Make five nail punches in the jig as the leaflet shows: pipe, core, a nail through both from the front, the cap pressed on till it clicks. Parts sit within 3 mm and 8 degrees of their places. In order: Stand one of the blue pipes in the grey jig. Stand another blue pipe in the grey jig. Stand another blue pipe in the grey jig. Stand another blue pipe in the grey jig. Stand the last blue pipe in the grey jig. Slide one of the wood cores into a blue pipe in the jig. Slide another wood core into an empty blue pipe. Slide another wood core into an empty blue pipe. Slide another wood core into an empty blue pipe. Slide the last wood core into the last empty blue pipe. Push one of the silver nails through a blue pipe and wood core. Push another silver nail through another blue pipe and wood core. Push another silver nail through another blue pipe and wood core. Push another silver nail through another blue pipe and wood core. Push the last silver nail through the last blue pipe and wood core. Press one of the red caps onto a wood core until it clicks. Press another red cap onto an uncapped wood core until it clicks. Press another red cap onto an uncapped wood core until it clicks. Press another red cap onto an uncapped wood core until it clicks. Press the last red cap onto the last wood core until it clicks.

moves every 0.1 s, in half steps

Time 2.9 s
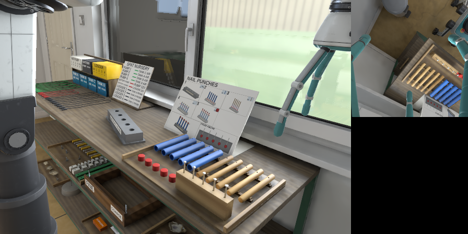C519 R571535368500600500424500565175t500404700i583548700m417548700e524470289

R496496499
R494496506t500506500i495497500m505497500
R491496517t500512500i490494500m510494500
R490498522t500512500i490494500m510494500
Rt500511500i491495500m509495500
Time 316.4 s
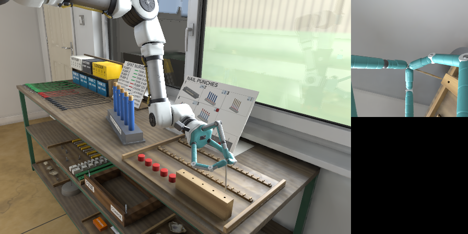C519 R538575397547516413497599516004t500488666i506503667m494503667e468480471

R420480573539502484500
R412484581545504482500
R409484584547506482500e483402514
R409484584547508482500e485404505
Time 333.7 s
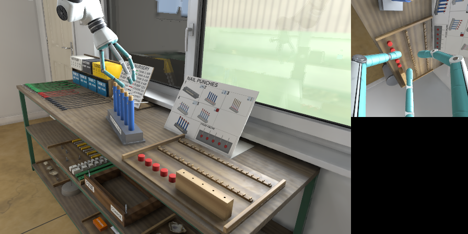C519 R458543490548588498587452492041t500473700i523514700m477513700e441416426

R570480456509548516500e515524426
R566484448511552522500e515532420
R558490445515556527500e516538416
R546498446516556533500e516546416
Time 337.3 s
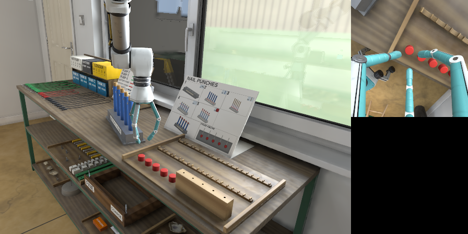C519 R472596473499600500568500427041t500473700i523514700m477513700e455452415

R496564499
R498538499
hold
R498504499
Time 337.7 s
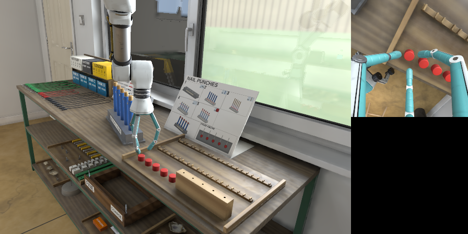C519 R472604473500600500568500427041t500473700i523514700m477513700e456456420

hold
hold
R496518499
R495538497
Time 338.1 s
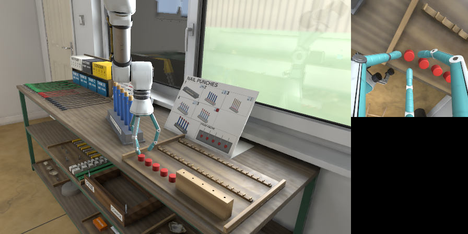C519 R472606473500600500568500427041t500473700i523514700m477513700e456456421

R495550497
R495546497
R496530499
hold
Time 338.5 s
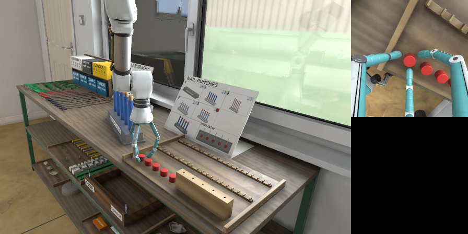C519 R471613473500600500568500427041t500473700i523514700m477513700e457460427

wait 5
R497498497
hold
hold
Rt500505500i495497500m505498500
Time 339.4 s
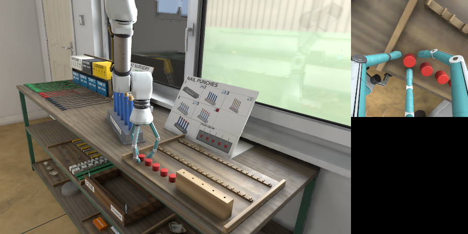C519 R472613473500600500568500427041t500473700i523514700m477513700e457460427

hold
Rt500505500i495497500m505497500
Rt500505500i495497500m504497500
Rt500505499i494497498m505497498
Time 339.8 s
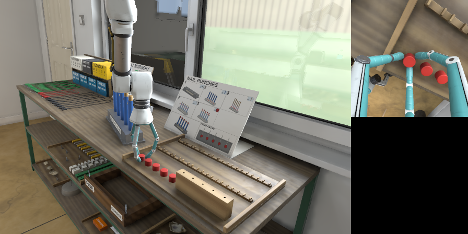C519 R472613473500600500568500427026t500481700i517510700m483510700e457460427

Rt500518494i478487491m521488491
Rt500504499i495497499m505497499
Rt500512496i484491494m515491495
Rt500522492i473484488m527484488
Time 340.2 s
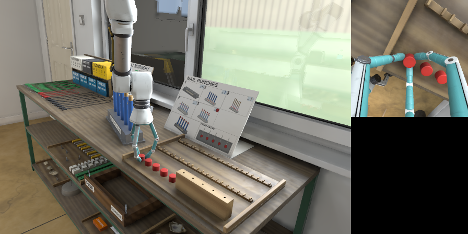C519 R472613473500600500568500427022t500483699i514509699m485509699e457460427

Rt500526490i468481485m532481485
R496484499t500523491i471482486m531482485
R494460502t500522492m530483486
R488430514t500521493i473482487m529484487
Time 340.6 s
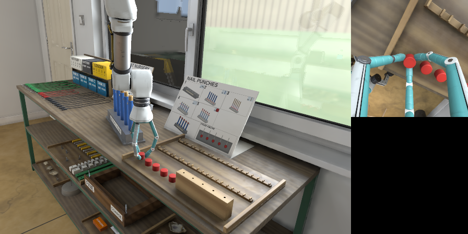C519 R471610473500600500568500427021t500484698i513509699m485508699e456459426

R481406533m530483486
R470392553e497474461
R465384569e496482468
R461382577
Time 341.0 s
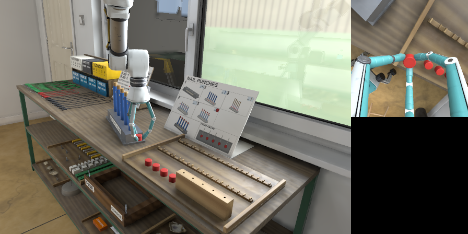C519 R468596480500600500568500427021t500484698i513509699m485508699e456454419

R462382581m530484487
R460382581
R460382581
R460384581e502508514
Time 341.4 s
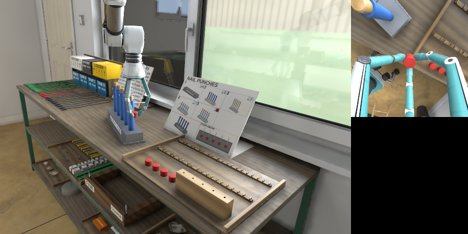C519 R462577494500600500568500427021t500484698i514509699m485508699e455451417

R459386586t500520493i474482487m529485487e504514526
R455396593e506526540
R451414605
R445438615
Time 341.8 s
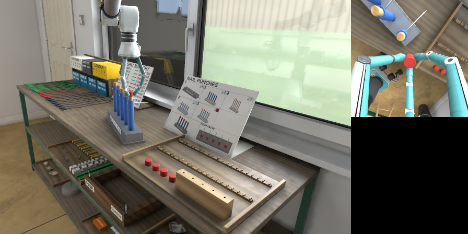C519 R454558511500600500568500427021t500484698i514509699m485509699e456454422

R442462624
R439482629t500521493i473482487m530484487
R438492632
R436496633
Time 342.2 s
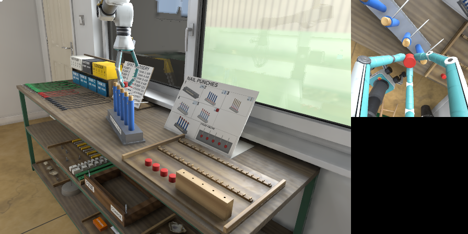C519 R445555532500600499568500427021t500484698i514508699m485509699e455463440

R436498633
R438498632t500520493m528484487
R437498630
R437496630
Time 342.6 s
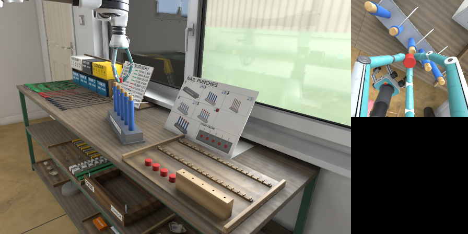C519 R435555555499600499568500427021t500484698i514508699m485509699e449473461

R437496630e424550628
R438500626e415540624
R443504620
R449512601
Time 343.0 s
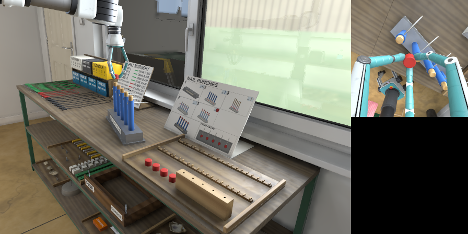C519 R426556576499600499568500427021t500484698i514508699m485508699e436481481

R462520574
R476520545
hold
R495504506
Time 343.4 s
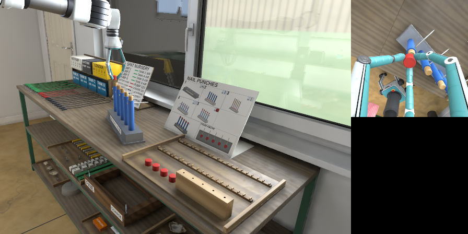C519 R422559584500600499568500427021t500484698i514508699m485508699e427484491

hold
hold
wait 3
R500494494
hold
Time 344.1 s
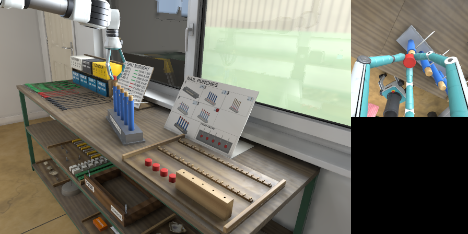C519 R422560584500600500568500427021t500484698i514508699m485508699e426484491

hold
R498496494
hold
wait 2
R501500496501500498500
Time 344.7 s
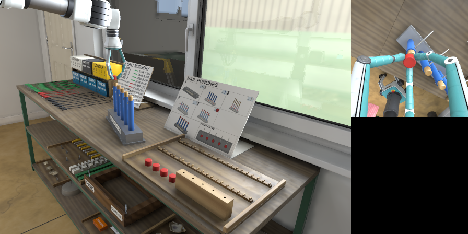C519 R422559584500600500568500427021t500484698i514508699m485508699e427484490

R503504497m529485486
R505508496501500496500
R505510496
R501510498
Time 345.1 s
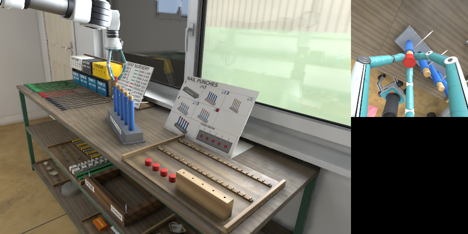C519 R423561584502600500568499427021t500484698i514508699m486509698e427484490

R499512496t500521493i471482486m530484486
R497512497
R499512496
R499510496
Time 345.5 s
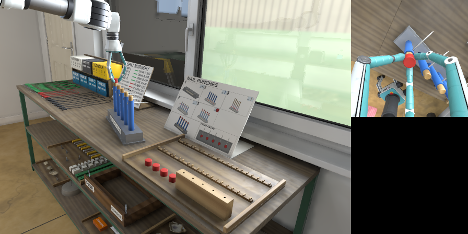C519 R423563584502600500568499427021t500484698i514508699m486509698e426485490

R499512496
R499512496t500520494i472483487m529484487
R497512497
R497512497
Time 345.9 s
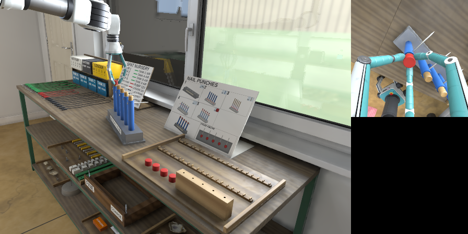C519 R423566584502600500568499427021t500483699i514508699m486508698e426486491

R497510497t500519494i474484488m527485488
R499510496t500518494i475485489m525486489
R499512496t500517494i476486489m524487489
Rt500517495i477486490m524487490
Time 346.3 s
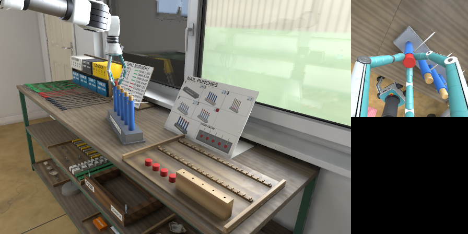C519 R423567584502600500568499427021t500483699i514508699m486508698e426487491

R499498498i476485490
R499496496t500518494i475485489m526486489
R499498496
hold
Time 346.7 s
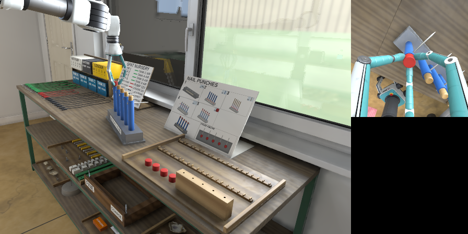C519 R423567584502600500568499427021t500483699i514508699m486508698e426487491

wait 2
Rt500515495i480488491m521489491
Rt500506498i492495497m508496497
Rt500499500i501500500m499500500
Rt500499500i501500500m499500500
Rt500498500i501500500m499501500
Rt500498500i501501500m499501500
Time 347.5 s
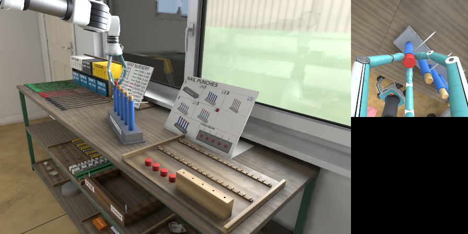C519 R423567584502600500568499427025t500481699i516509699m483509699e426487491

Rt500495500i505503500m496503500
Rt500493500i507504500m494503500
hold
Rt500498501m497502501
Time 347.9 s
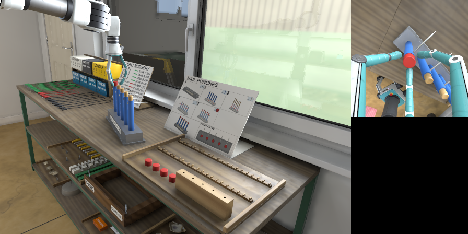C519 R423567584502600500568499427039t500474699i523513699m478512699e426487491

R499494496t500500501
R500474492
R504450484
R518440457
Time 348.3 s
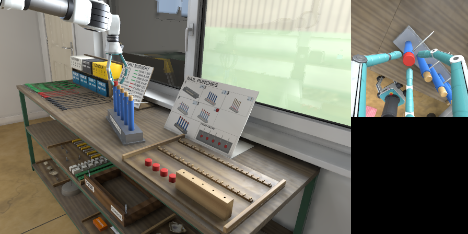C519 R424565583502600500568499427041t500474700i523513699m477514700e427486490

R532444421
R550462391
R557476372
R561488364
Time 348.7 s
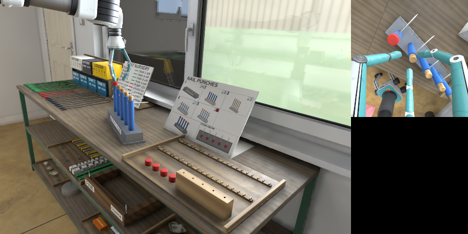C519 R429558571502600501568499427041t500474700i523513699m477514700e440481476

R560494362
R560496362
R560496362
R562496362
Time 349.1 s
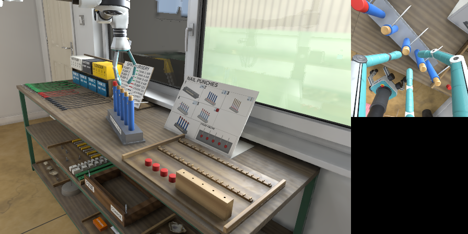C519 R441557547502600501568499427041t500474700i523513699m477514700e451471455

R562496362499500502500e531432382
R562496362e522438387
R560496362t500499500
R560506362
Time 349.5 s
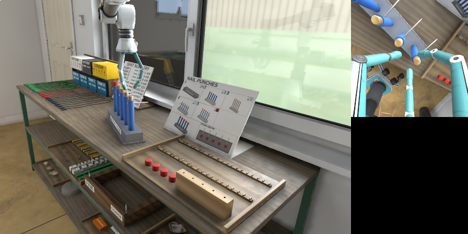C519 R451557525502600501568499427041t500474700i523513699m477514700e456459435

R559518365
R556544374
R550568384
R547586394e497488461
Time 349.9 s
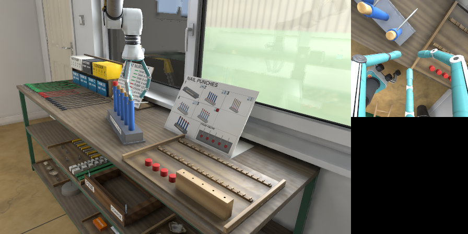C519 R461563504501600500568499427042t500473700i523513699m477514700e455450420

R546596398
R547600400
R547600400500500500500
R545600401
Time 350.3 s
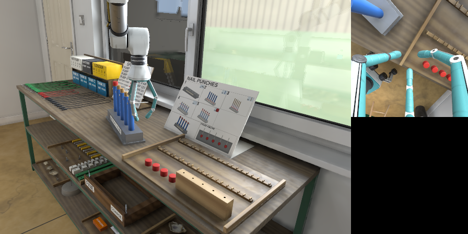C519 R469580488501600500568499427042t500473700i523513699m477514700e455449416

R543598401
R542596406500500500500
R540590411e507530517
R533576425
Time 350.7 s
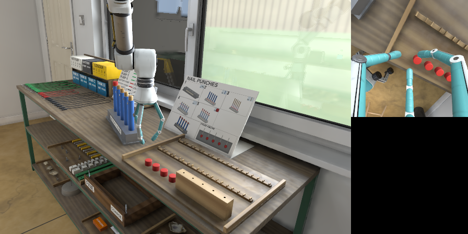C519 R476596472500600500568500427042t500473700i523513699m477514700e455451417

R526558440
R515534462
R504516480
hold
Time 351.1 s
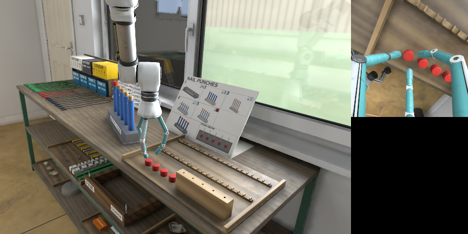C519 R480604465500600500568500427042t500473700i523513699m477514700e456453418

hold
hold
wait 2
R496498501
R495498504
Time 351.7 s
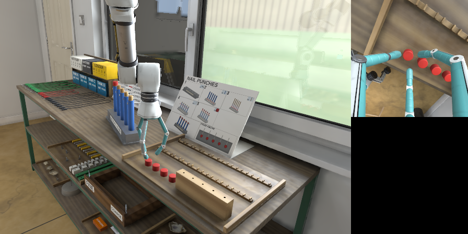C519 R480604464500600500568500427042t500473700i523513699m477514700e456453419

hold
hold
hold
R496502499
R496518499
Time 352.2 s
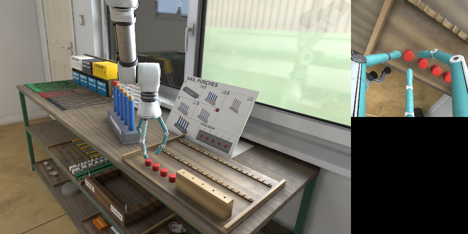C519 R480604465500600500568500427042t500473700i523513699m477514700e456453419

R493538498
R493548498
R493546498
R496530499500500500500
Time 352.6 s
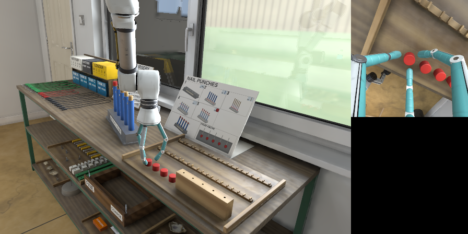C519 R479611465500600500568500427042t500473700i523513699m477514700e456457424

hold
hold
hold
hold
Rt500506500i496498500m504497500
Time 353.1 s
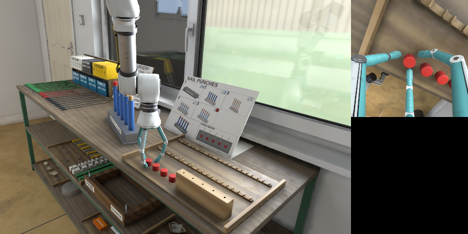C519 R479613465500600500568500427042t500473700i523513699m477514700e456459426

Ri491495500
Rt500506500m505497500
Rt500506500i496498500m505498500
Rt500501500m501500500
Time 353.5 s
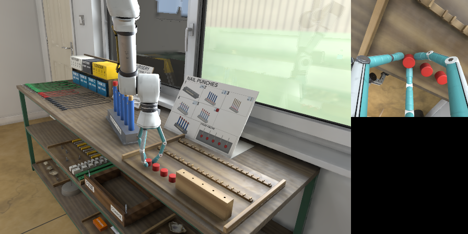C519 R479613465500600500568500427026t500480700i515509699m482510700e456459426

Rt500509497i489494496m511493496
Rt500518493i477487490m523486490
Rt500524491i471483487m530482487
R496484499t500519493i477487490m526485489
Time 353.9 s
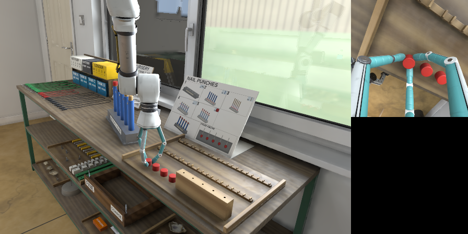C519 R479613465500600500568500427021t500484698i512507698m484510699e456458426

R493460504t500515495i482490493m522487491
R486432517e498476465
R474410539m522486491e496472459
R467398562e495474464
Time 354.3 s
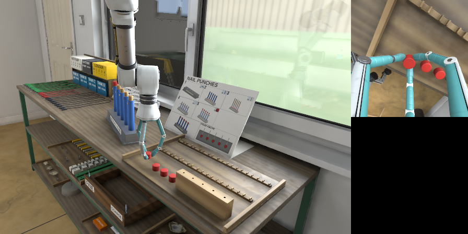C519 R478605467500600500568500427021t500484698i512507698m484510699e456454420

R459392579e495478478
R456392589498500501500e496486489
R453392594e499494496
R453394594
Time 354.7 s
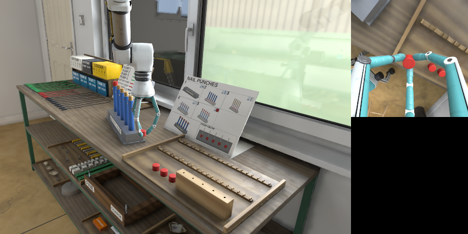C519 R472590479500600500568500427021t500484698i512507698m484510699e455450416

R451394594
R453394594
R451394594
R450398597t500514496i481491493m521485491
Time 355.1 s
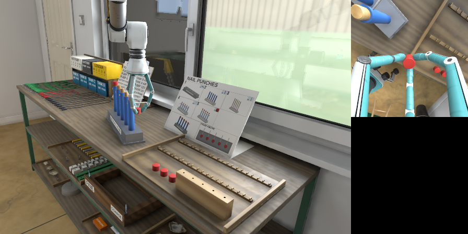C519 R464571497500600500568500427021t500484698i512507698m484510699e455450418

R449404601
R446420611e506540567
R443442620e504552589
R439466628i483491493m521487491e500562602
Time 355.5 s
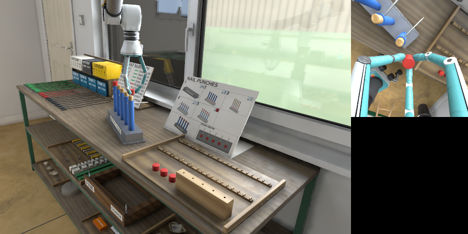C519 R456557514500600500568500427021t500483698i512507698m483509699e456454427

R435482631
R433492631t500513496i484492494m521488492
R433496631
R435498631
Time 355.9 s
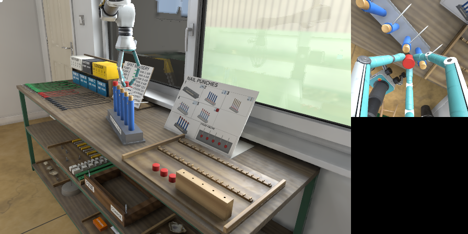C519 R446555536500600499568499427021t500483698i512507698m483509699e454465446

R435498631
R437502628
R439506621
R446512602
